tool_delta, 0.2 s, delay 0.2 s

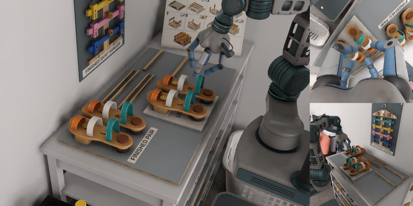R 199 639 1100, -24 96 11, -88 -26 40, 34, tips 0 -26 157, 47 0 158, 0 27 158, -47 0 158. Base. Camera 876, 4 59 81, 100 -6 0

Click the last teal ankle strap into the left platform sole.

R501499499500499500500i500500500m500500500r500500500 B500500500
